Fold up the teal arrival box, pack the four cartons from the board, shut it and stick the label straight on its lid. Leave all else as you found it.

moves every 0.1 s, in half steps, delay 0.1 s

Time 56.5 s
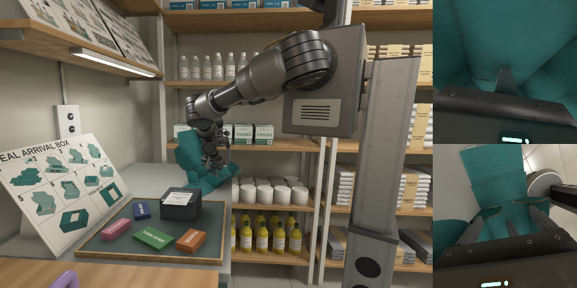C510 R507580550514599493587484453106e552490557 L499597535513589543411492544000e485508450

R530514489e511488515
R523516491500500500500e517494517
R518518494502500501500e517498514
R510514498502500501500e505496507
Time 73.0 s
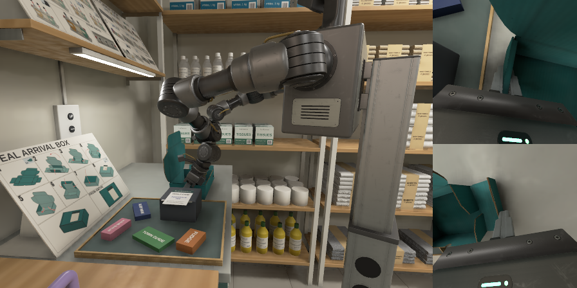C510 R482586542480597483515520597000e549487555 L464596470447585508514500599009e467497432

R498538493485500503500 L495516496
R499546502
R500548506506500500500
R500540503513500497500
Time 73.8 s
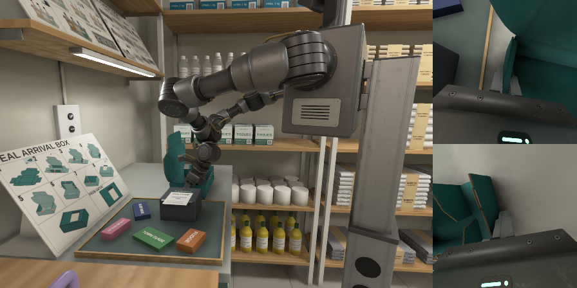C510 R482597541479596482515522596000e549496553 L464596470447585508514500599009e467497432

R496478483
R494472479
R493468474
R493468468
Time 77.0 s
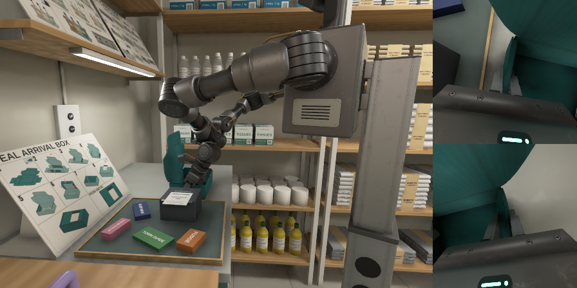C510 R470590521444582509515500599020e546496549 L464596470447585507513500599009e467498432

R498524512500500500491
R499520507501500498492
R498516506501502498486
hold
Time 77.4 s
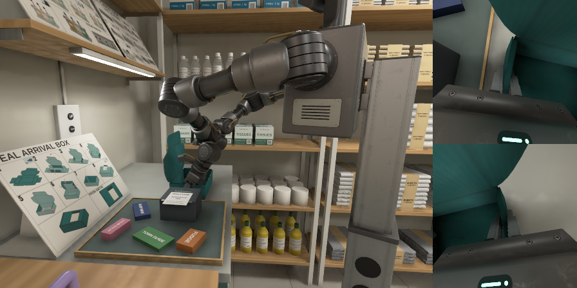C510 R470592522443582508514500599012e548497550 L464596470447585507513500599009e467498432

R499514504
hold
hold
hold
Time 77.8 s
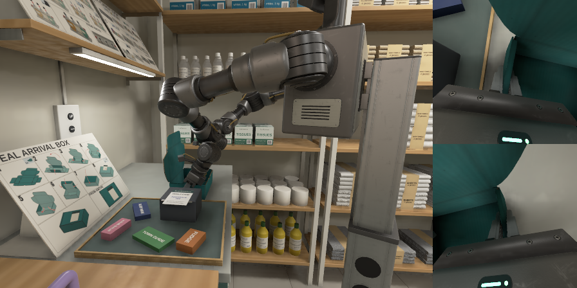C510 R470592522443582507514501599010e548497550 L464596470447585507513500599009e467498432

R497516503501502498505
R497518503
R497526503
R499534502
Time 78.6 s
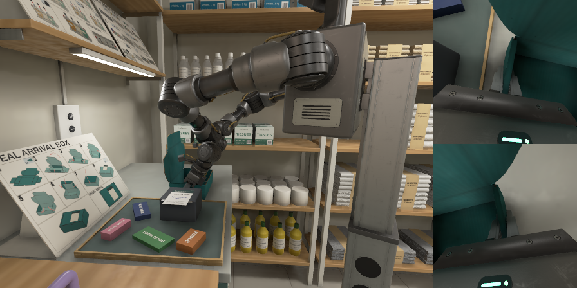C510 R470595522445583508515501599010e547499549 L464596470447585507513500599009e467498432

R497540503502500504505
hold
hold
hold
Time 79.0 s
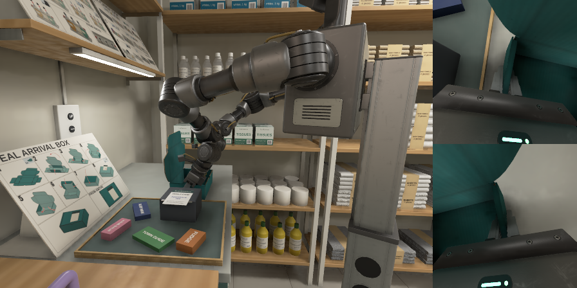C510 R470596522447584508515500599010e547500548 L464596470447585507513500599009e467498432

hold
R495516503502500510510 L489506504499502510510
R496500502502500510512 L484498510499504510513
R493496502e507494511 L482496509
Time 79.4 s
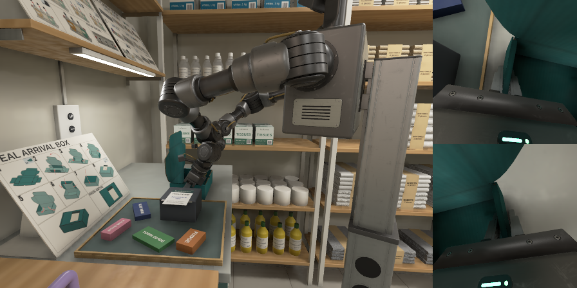C510 R470596522448585508514499599022e546499548 L464595470447584507514501599010e467498432

hold
R499502502 L497502500
R499496502499500504514 L497496500502500504514
R499460502 L497460500e499468507
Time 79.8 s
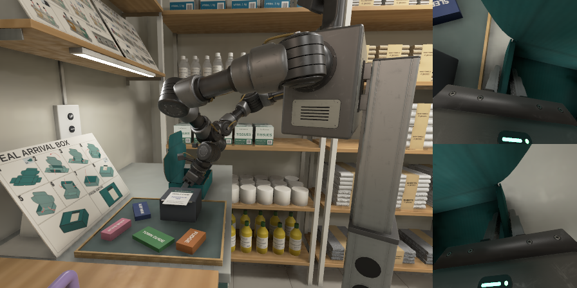C510 R470594522445583509515500599028e547498549 L462594471444583508515500599029e467497433

R503420503500500500500 L501420498500500500500e494418516
R522404508499500486500 L521402484497500482500e486374501
R546416517494502469500e501454508 L542410462493502465533e469380459
R550414534490510463500e506416515 L542412441486512454500e456398413
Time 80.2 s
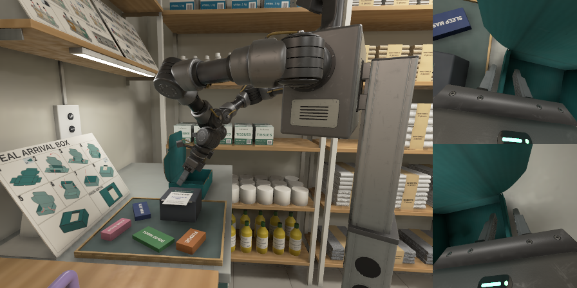C510 R472579523450586508515500599036e547488552 L464579469451587508515500599043e465482434

R544408547486520467500 L532414428483524452500
R531406560484532476500 L518414413480540452500
R523406566483542483500 L512414408482552453500
R522406573483548489500 L510430422488548461500
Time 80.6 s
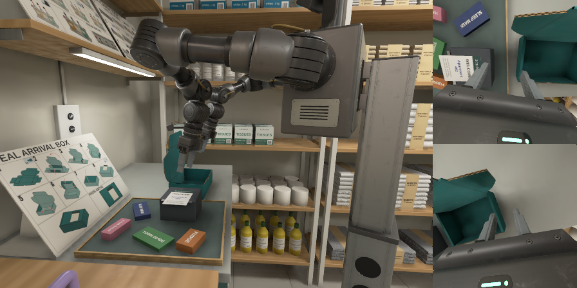C510 R480560533469595505532506595036e551472557 L470561453482598503537504593069e456463412

R522404576485554493464 L509448442493536471500
R523410572491566495500 L506472468496520483500
R526418566494576498500e519448505
R528428557499580504500e520432498
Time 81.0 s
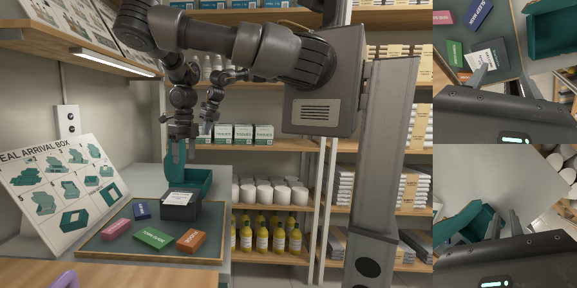C510 R485540548475597508569512572012e557461562 L471551443500600500557500582069e454455392

R530438549504580508500e518426491
R526450537505568509500e514434486
R521464525504550508500e507456488
R511482512502526504500e505478494 L501500498
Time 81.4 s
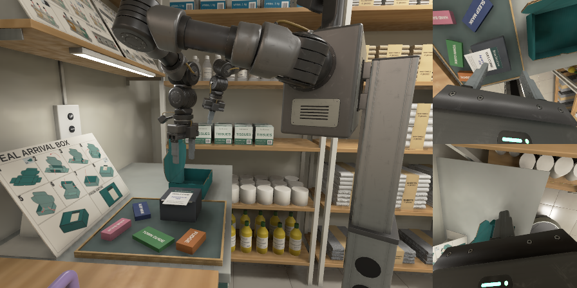C510 R490529558477595522595516528000e561447561 L471552443500600500557500582069e454455391

hold
hold
hold
hold
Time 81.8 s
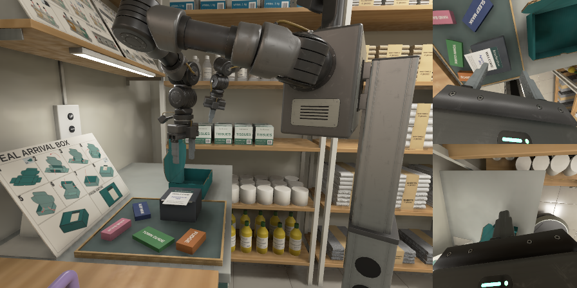C510 R491527559478595524596517521000e562444560 L471552443500600500557500582069e454455391

R501500498
R503500500 L501500498
R503500500 L504498495
R503500500
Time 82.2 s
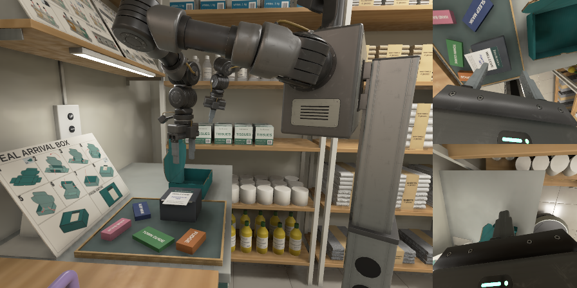C510 R491527559478595524596517521000e562444560 L471552443500600500557500582069e454455391

hold
hold
hold
B500500507
B500500522
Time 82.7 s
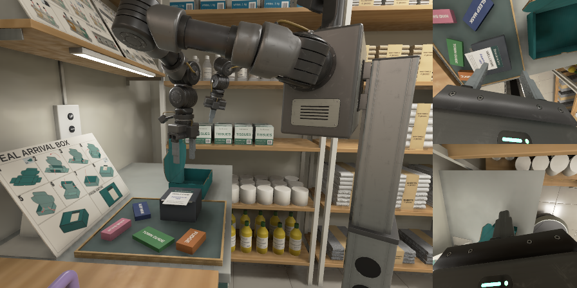C510 R492527559478595524596517521000e562444560 L472551442500600500557500582069e454455391

R498500496 L500500497 B500500540
L498500493 B500500551
B500500552
R498498496 B500500542
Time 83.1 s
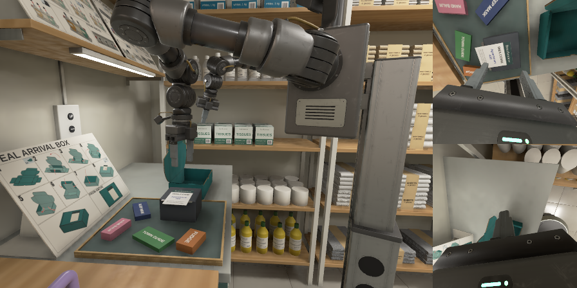C510 R479527548476595522594517531000e549444556 L471551430500600500548500588069e459455377

L502500501 B500500524
hold
R507502511 L502498510
L502498507
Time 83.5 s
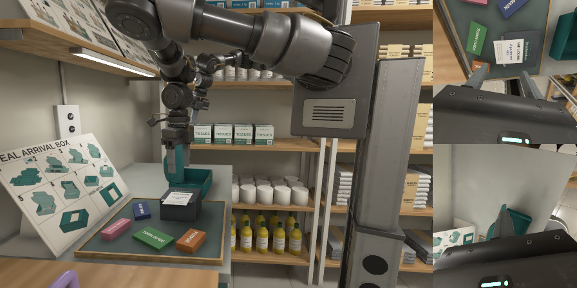C510 R469527536474594520591517538000e538444551 L471551418500600500541500591069e464455365

R500500500
hold
hold
hold
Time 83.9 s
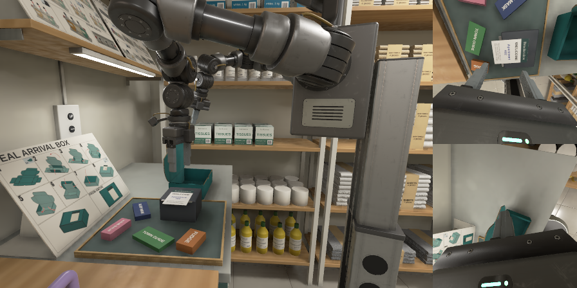C510 R470527538474595520591517538000e539444552 L471551420500600500541500591069e463455366

hold
hold
hold
L480532465506506508511
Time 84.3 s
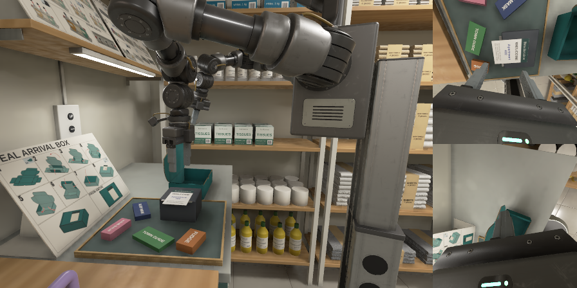C510 R470527538474595520591517538000e539444552 L471551420500600500541500591069e463455366

L460562432510514516500
L451576415513516519500
L451576415512516520500
L454580417512516520500e534566388
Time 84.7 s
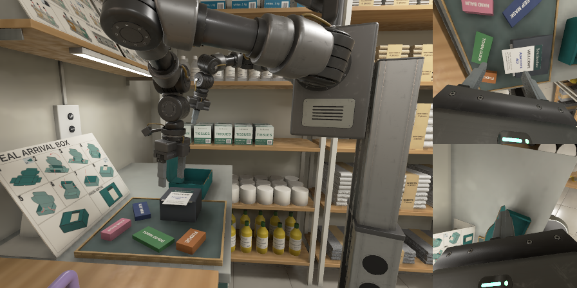C510 R470527538474595520591517538000e539444552 L465561409491599506548499588080e465464352

L458578426512514520500e538558399
Re500500500 L472570450507508516500e528552435
L485560474e514548468
L496536492500502503500e506532490
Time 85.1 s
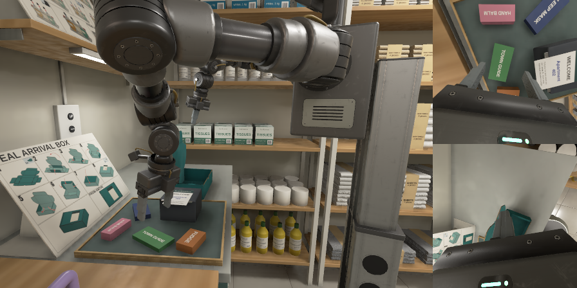C510 R470527537474595520591517538000e539444552 L456577394480597514556500583080e471476333

L498512499
hold
hold
L501538498
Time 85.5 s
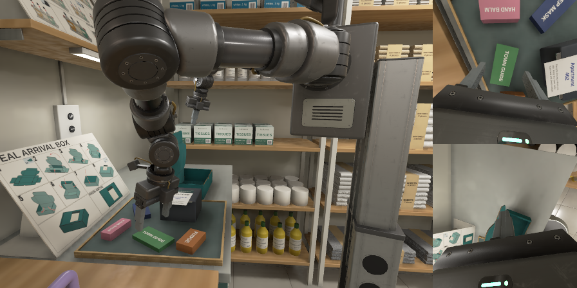C510 R470527538474595520591517538000e539444552 L456582393479597514557500582080e472480332

L500572497502498501500
L500570497
L500542500
L500518500
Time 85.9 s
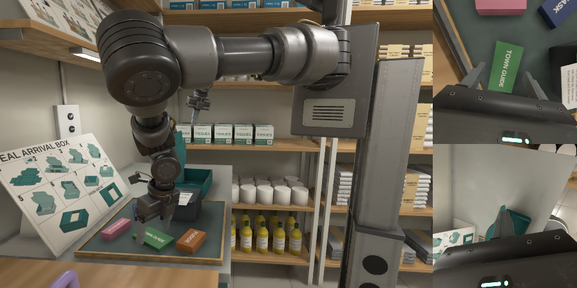C510 R470527537474595520591517538000e539444552 L456593393478597515556500583080e472487333

L503504500500500500500
hold
L500498500500500500471
hold
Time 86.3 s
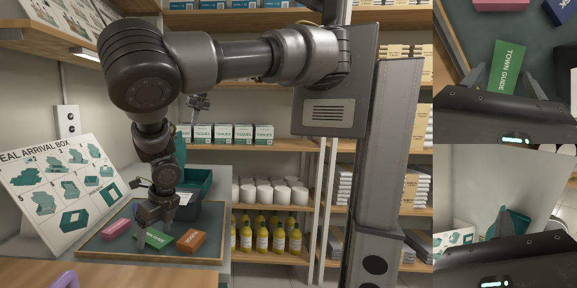C510 R470527537474595520591517538000e539444552 L456595393478596515556500583080e472488333

hold
L500500500
hold
hold
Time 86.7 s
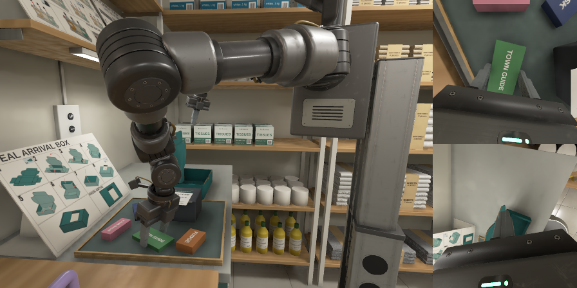C510 R470527537474595520591517538000e539444552 L456595393478597515556500583057e472488333

L502500501500500500493
L500500500500500500504
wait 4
L500450500
L502400504e501436483
